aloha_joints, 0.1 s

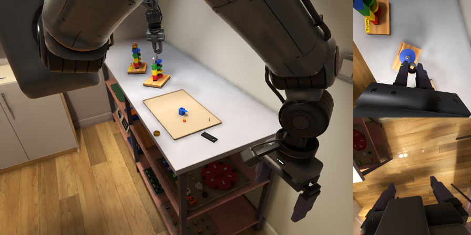R joints -14 124 -18 115 -46 17 120, 346 -524 259, 0 0 -100, 0 -100 0, 94. L joints 101 67 -118 79 -66 -7 -21, 517 583 208, 16 23 -96, 83 -55 1, 23. Torso joints 728. Base. Camera 23 -733 686, 34 75 -57, 90 -43 -3
[1.758, 1.161, -2.068, 1.381, -1.156, -0.126, -0.364, 0.25, -0.247, 2.165, -0.309, 2.001, -0.807, 0.299, 2.101, 1.00, 0.728, 0.000, 0.000, 0.000]

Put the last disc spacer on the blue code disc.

[1.743, 1.159, -2.071, 1.311, -1.148, -0.106, -0.364, 0.00, -0.252, 2.163, -0.307, 1.999, -0.806, 0.296, 2.102, 1.00, 0.730, 0.000, 0.000, 0.000]
